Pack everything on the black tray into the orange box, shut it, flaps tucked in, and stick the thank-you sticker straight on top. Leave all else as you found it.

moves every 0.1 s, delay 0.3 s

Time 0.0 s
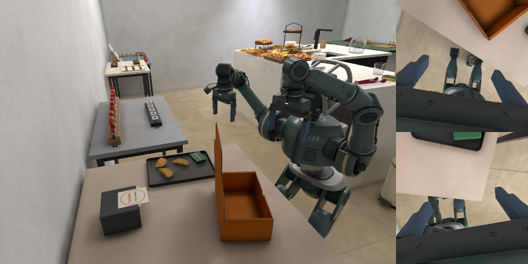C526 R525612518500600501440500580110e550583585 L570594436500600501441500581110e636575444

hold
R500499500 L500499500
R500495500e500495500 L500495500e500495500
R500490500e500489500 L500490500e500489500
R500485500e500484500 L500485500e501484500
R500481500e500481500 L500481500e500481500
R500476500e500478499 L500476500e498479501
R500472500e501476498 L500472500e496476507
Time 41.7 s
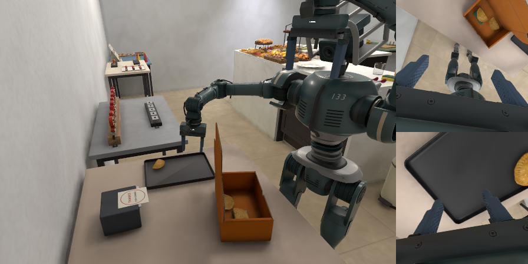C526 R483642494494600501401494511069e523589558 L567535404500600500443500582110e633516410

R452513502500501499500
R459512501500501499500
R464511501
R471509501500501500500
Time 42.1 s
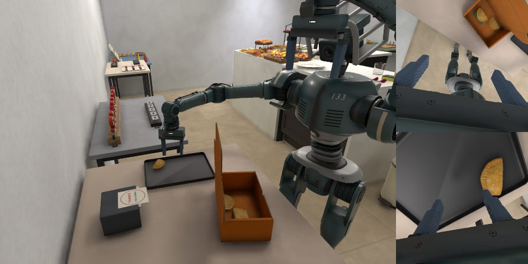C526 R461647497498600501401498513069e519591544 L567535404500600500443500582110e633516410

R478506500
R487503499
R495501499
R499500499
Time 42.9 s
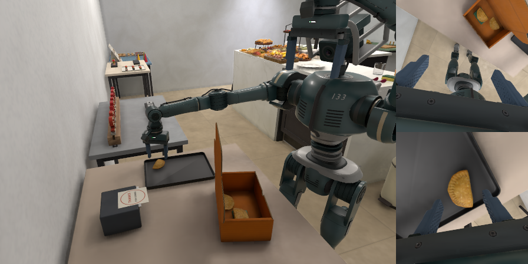C526 R448652498499600501401499514069e519591522 L567535404500600500443500582110e633516410

R502512500
R503517502499501502500
R502520500
R501519501500501501500
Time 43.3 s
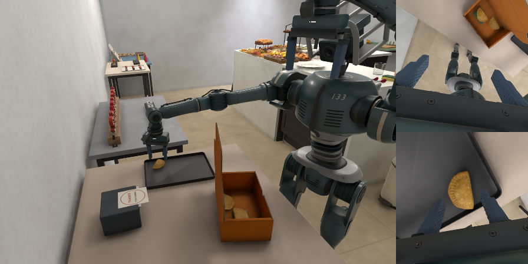C526 R448654498499600501401498515062e519592524 L567535404500600501443500582110e633516410

R500514499
R500510500
hold
R499502500
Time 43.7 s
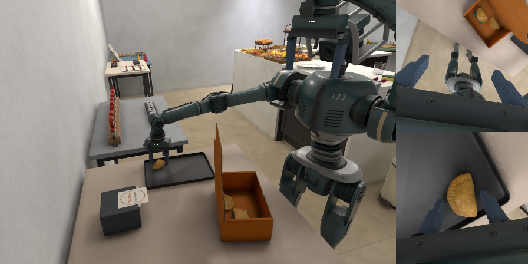C526 R449662498497600501401497516062e519596526 L567535404500600501443500582110e633516410

hold
hold
R499502500500500500480
hold
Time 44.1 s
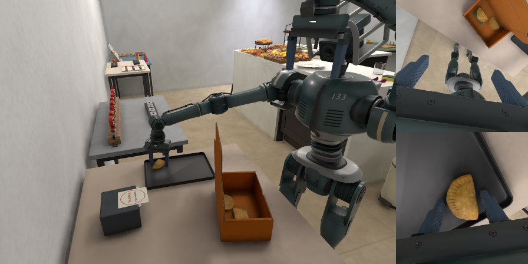C526 R449663498497600500401497516062e519596524 L567535404500600500443500582110e633516410

hold
hold
hold
hold
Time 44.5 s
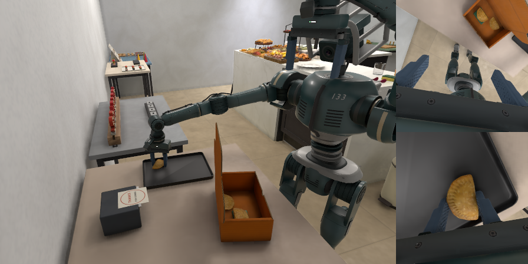C526 R449663498498600500401498516045e519596523 L567535404500600501443500582110e633516410

R500496501
R501489501
R508478500
R518472500500499500500e497490541
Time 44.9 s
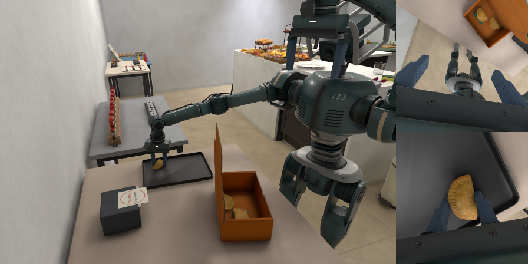C526 R449662498497600500401497516043e519596524 L567535404500600501443500582110e633516410

R531475501500499499500e500489549
R541480500499499498500
R549482500500498498500
R553483499500498498500
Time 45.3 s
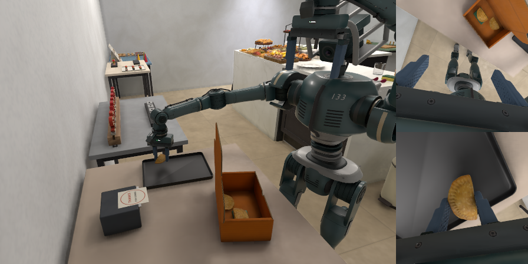C526 R455653498497600501401497515043e519593539 L567535404500600501443500582110e633516410

R555483498500498497500
R555483497500498497500
R555484495500498497500
R555485493500498498500
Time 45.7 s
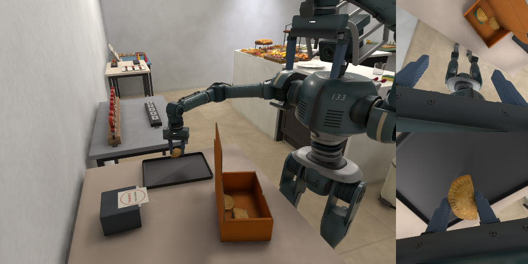C526 R476645497499600500401499513043e522591556 L567535404500600501443500582110e633516410

R555486490500498498500
R555486487500498497500e501495504
R553487484500498497500e498495496
R551488480500498497500e495497488
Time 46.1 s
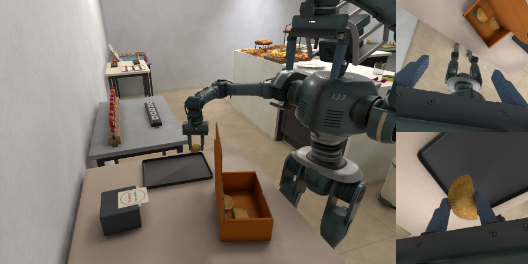C526 R499639494501600500401501510043e525590563 L567535404500600501443500582110e633516410

R550490474500497497500e492500479
R547492470e490500470
R542494464500498498500
R537497459500498498500
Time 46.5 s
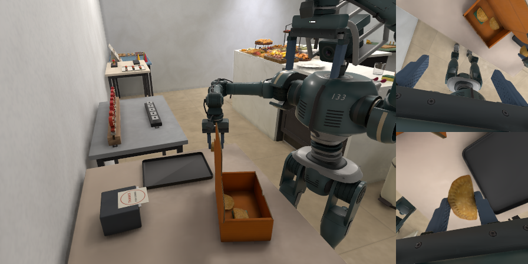C526 R520634485504600500400504507043e523588559 L567535404500600500443500582110e633516410

R531499454500498497500
R524501451500498498500
R517504448500497498500
R510506446500497498500
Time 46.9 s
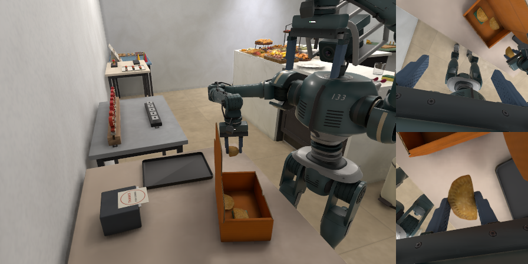C526 R535632468507600500400507504043e519589541 L567535404500600500443500582110e633516410

R505507446500498498500e507501450
R500508446499498499500e510499453
R498508455499498499500
R498506469
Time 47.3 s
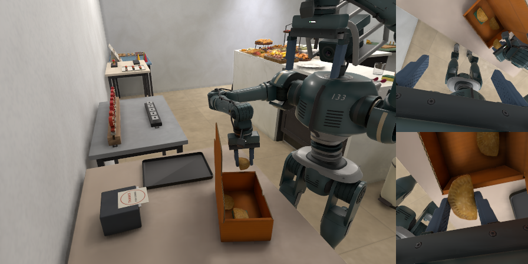C526 R540634446510600502400510501043e519590518 L567535404500600500443500582110e633516410

R498503483
hold
hold
hold
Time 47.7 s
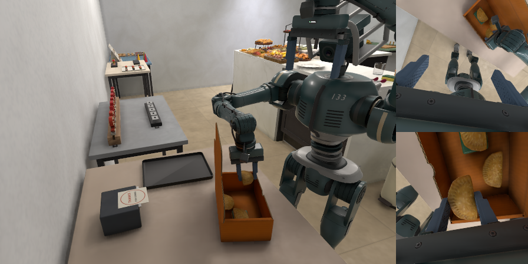C526 R539637432511599501401511499043e523590505 L567535404500600500443500582110e633516410

R499506500
R499514500
R499525500
R500533500
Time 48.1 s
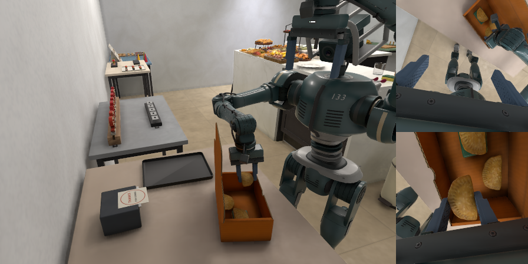C526 R539638432510599501401510499043e523591505 L567535404500600500443500582110e633516410

R500538500
R499537499
R499531499
R500523500
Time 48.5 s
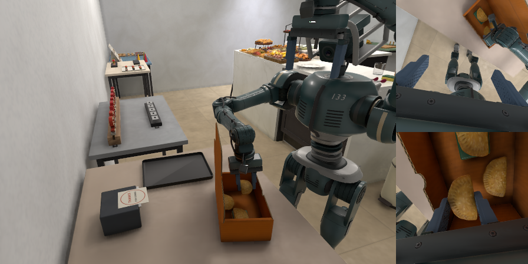C526 R539650432511599501401511499043e524597505 L567535404500600501443500582110e633516410

R500514500e500502502
R500507500499500500511
hold
hold
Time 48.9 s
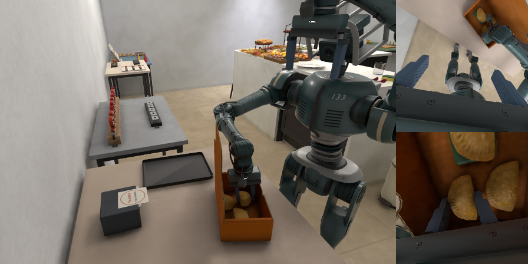C526 R539661432511599501401511499043e525602505 L567535404500600501443500582110e633516410

R500500500
hold
hold
R500496500 L499503499501498500460
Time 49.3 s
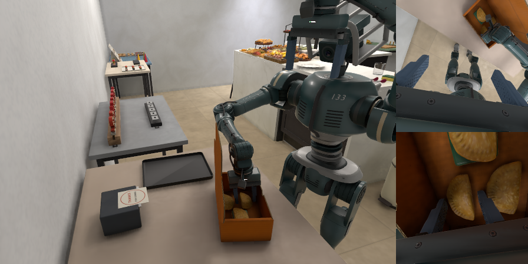C526 R539661432511599500401511499054e525602506 L567535404500600501443500582110e633516410

R500489500 L499506497502495501460
R500477500 L498511493504492501460e504505485
R500466500 L497515491505489502460e505507481
R500455500 L495518489506486502460
R500450502501499501500 L495519489507485502460
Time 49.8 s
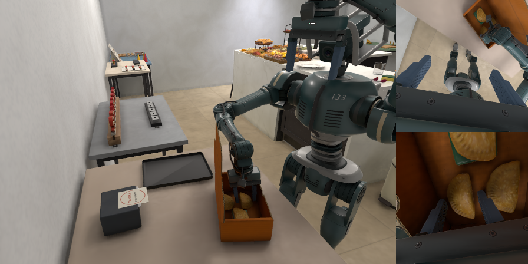C526 R538658432511599500401511499054e524600506 L567537403500600502439498579094e634517407

R498452509500496502500 L496519490507485502460e508509479
R495458516499492504471 L496519489507485503462
R492464524498488506500 L495519489507485503500
R490468530497485508500 L495518489507485502500
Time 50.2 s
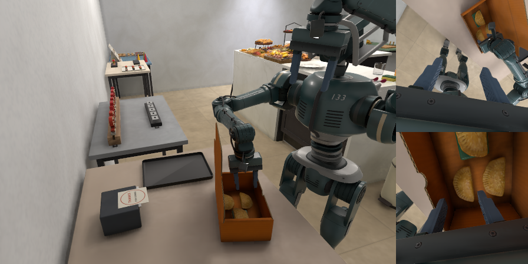C526 R538640432510600501400510498054e522591506 L565545399496599511425490565058e636520400

R489469532497484508500 L495519489507485502500
R488469530497484508500 L495519489507485502500e508512482
R487469528497484509500e496479531 L495518488506485503500e508513481
R485469527497484509500e498473534 L494518488506485503500e508514482
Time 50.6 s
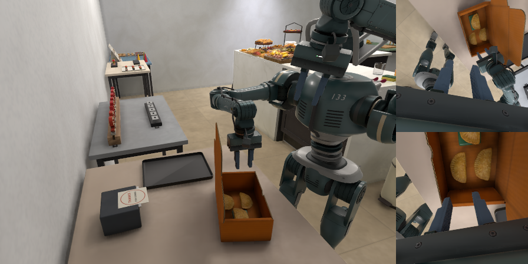C526 R535625443500600498402500480027e519583517 L563552394490598519413482546025e640524393

R483469525497484508500e500476533 L495518489507486502500e508514482
R479471523497484508500e501484531 L495519489507486502500e508513484
R474475518497484509500 L494518488506486502500
R471481512497485508500 L495517489506487502500
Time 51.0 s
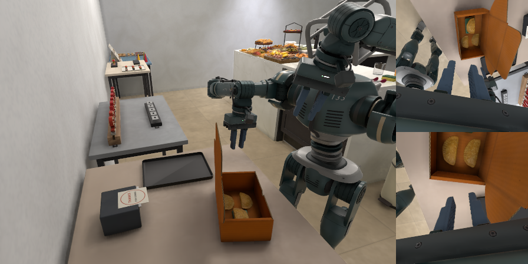C526 R530612454489599492410486458025e518574531 L561560390482595525406476524025e643529385

R474488507498488506500 L496512492505490502500
R480494503499492505500 L498508495503493501500
R489498501 L499504498
R496500500500499501500
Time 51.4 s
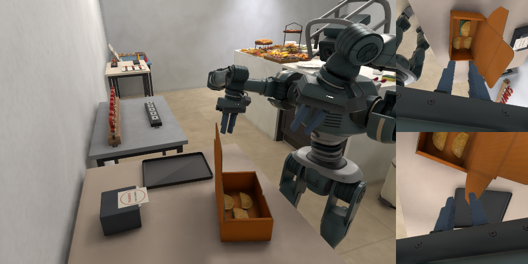C526 R519602462480597484424475440025e519572541 L558568385474592530404472503025e646533380

hold
hold
hold
B500501498
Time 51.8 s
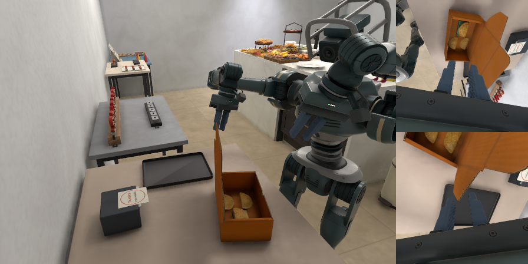C526 R515601462478596482428472437025e519572542 L558569384472591530404472498025e646534380

B500505495
B500509491
B500512487
B501515483
B501519480
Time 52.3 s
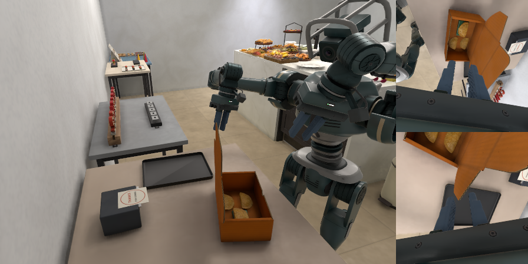C526 R516601462478596483427472438025e521572542 L557569384473591530404472500025e646534378

B501522476
B501525473
B501528470
B502531467
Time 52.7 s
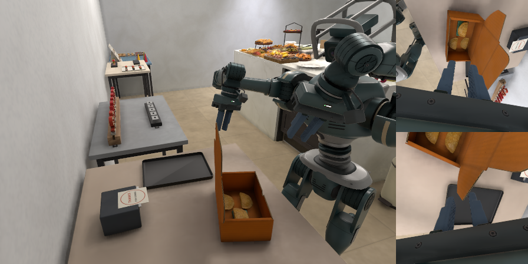C526 R518601463477596484424472442025e528572542 L555569382475591532404472505025e643534372

B502533464
B502535462
B502536461
B502538460
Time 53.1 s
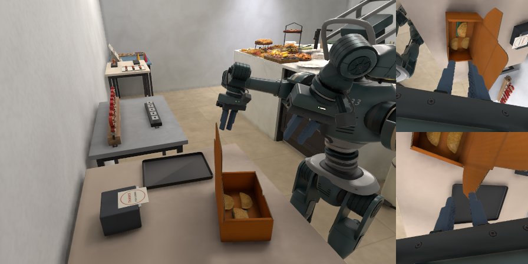C526 R522601464475596486419472449025e540572542 L552569380478591534405472514025e638534361

B503539458
B503540456
B503540456
B502541456
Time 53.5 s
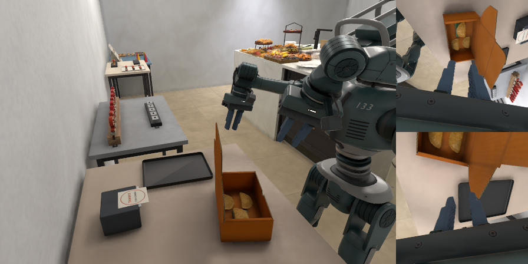C526 R528601464474596489413472459025e554572540 L547569377482591536407472525025e631534349

B502541456
B502540457
B503539458
B503538459
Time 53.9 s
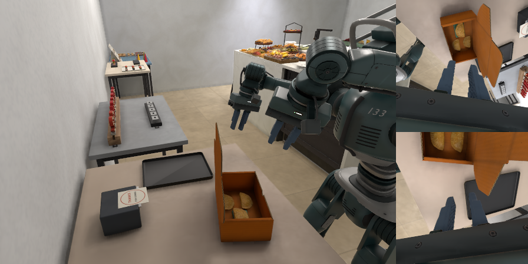C526 R534601464473596493409472471025e569572535 L542569375487591538412472537025e621534336

B502537460
B502535462
B502533464
B502531467
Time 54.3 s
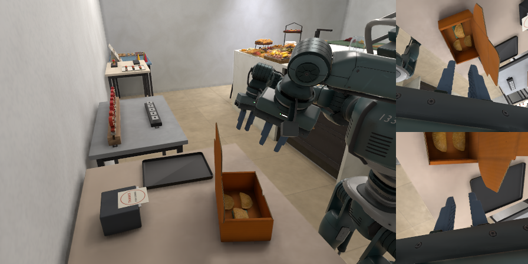C526 R539601463472596496406472482025e583572529 L537569374492591540417472547025e610534326

B501528470
B501525472
B501522475
B501520479
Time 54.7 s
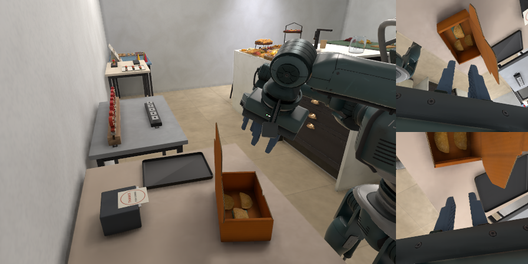C526 R543601461472596499404472491025e594572523 L532569373496591540422472555025e601534318

B501517483
B501513486
B500509489
B500505494
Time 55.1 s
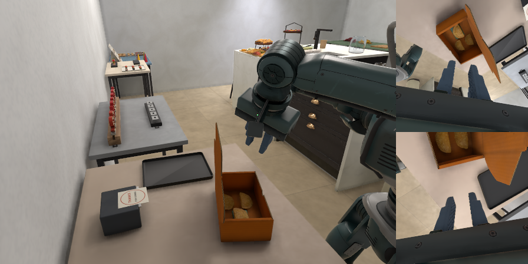C526 R546601460472596501404472497025e600572519 L529569373498591541425472560025e594534313

hold
hold
R499500500 L499501500
R494501501 L498507500501497499500e498506495
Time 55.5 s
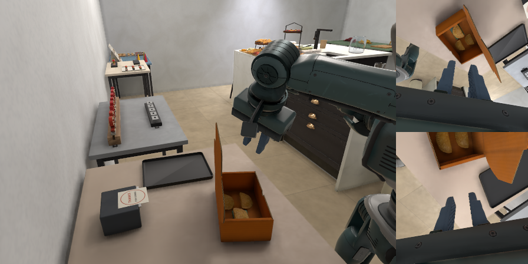C526 R547601460472596501404472499025e602572518 L528569373499591541427472562025e592534312

R488502501 L495514499503494499500e496512490
R477505501 L489526498505489498500e496516486
R469506502 L485535498507485497500e497517485
R464507503 L483540497508482497500e497519483
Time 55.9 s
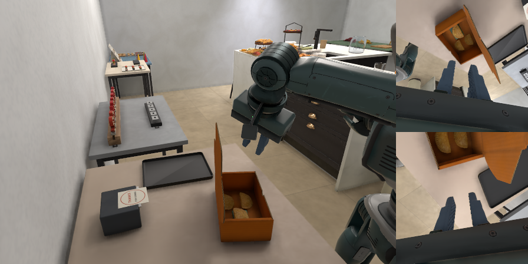C526 R545601460472596501404472499025e601573517 L528572373498591542424471558025e591536310

R464507503 L484541497509482497500e496524482
R464506503500500501500 L484540497509482497500e496524484
R464506503 L483541497508482497500
R463506503 L483540497508482497500
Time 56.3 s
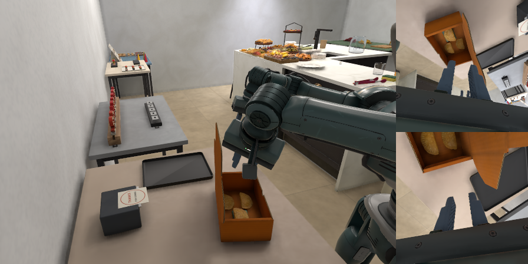C526 R531604462472596501404472499025e596573512 L521587372491586550411470535025e590544304

R466507503 L485538497508483497500e496523489
R473505502500500501500 L488530498506487498500
R482503501 L491520498504491499500
R492501501 L496509500502495499500
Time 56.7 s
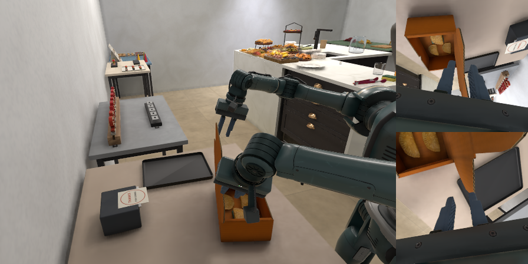C526 R516607463472596501404472499025e590574504 L514604371481580556404472508025e588553299

L499503500
L500500500500500500500
hold
R500501500 L501501500
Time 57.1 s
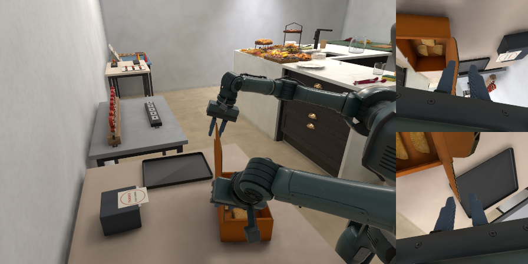C526 R511608464472596501404472499025e588574502 L512609371478579558404474498025e587556298

R500506500500499495500 L502507504500500495500
R501514501500499489500 L502515507500500490500
R500522500500500485500 L501520510500501485500
R500526500501500483500 L500520512500501484500
R500521500501500486500 L500514511500500487500
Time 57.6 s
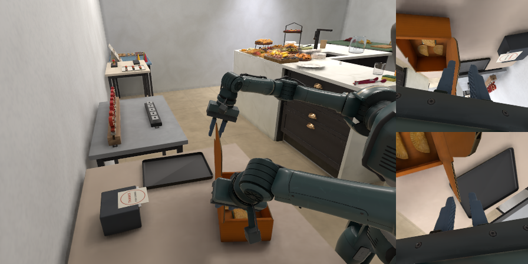C526 R512609464476597501403476498025e587575499 L513611372481580558402478499025e585557300

R501514500500500490500 L500509507500500491500
R501506500500500495500 L501504503500500495500
hold
hold
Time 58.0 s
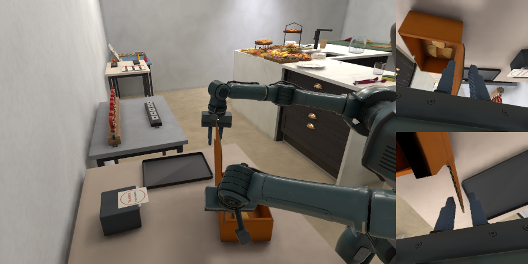C526 R512619464497600501400497498025e582577490 L513618376498582557400498499025e578561308

R500500500500500500475 L500500500500500501476
hold
hold
hold
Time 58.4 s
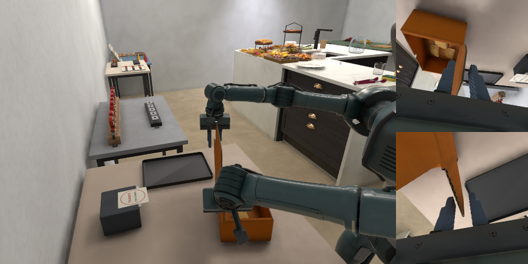C526 R512620464500600501400500498024e581577489 L513619377500582557400501499025e578561308

hold
hold
hold
hold
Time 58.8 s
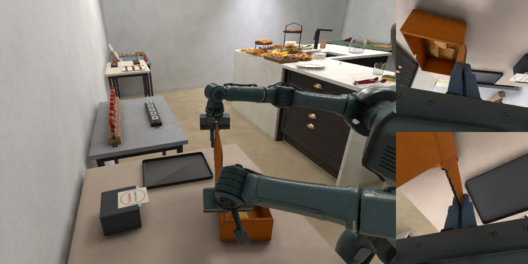C526 R512620464500600501400500498003e581577489 L513619377500582557400500499003e578561308

R502500500500503501500 L501500500500497500500
R504500500500507501500 L503500501500493500500
R507500499500512501500 L506500501500488500500
R509500499500516500500 L508500501500484499500
R510500498500518501500e505499511 L510500502500482500500e513491487
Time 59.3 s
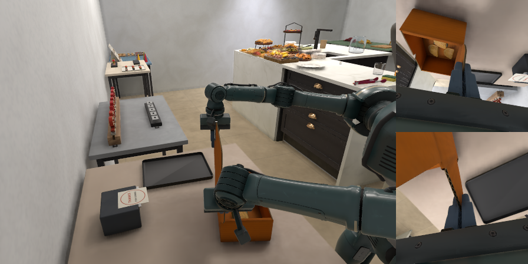C526 R513620464500600501400500503003e582577490 L513619377497582557400499495002e579560307

R511500497500519501500 L510500503500481500500e513494487
R511501497500519501500 L510501504501481500500e511493490
R511501496499519501500 L510501505501481501500e510490494
R510501495499519502500 L510501506501481501500e509488497
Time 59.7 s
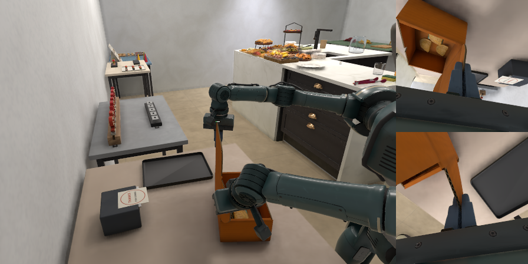C526 R517620463499600501404499527003e584578494 L517619377482582555405499470002e584557301

R510501495499519502500 L510501506501482501500e507486501
R510501494499519502500 L509501507501482501500e505483505
R510501493499519502500 L509501507501482501500e503482509
R510502492499519502500 L509502508501482501500e501483512
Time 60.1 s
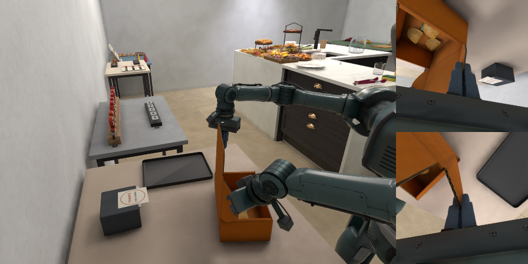C526 R521620461497600501415497552003e586579499 L521619379466581548416497445002e588551299

R509502492499519503500 L509502508501482502500e499488512
R509502492498518503500 L509503509501482502500e495496510
R508503491498518504500 L508503509502482502500e491504507
R508503491498518504500 L507503509502482502500e487510507
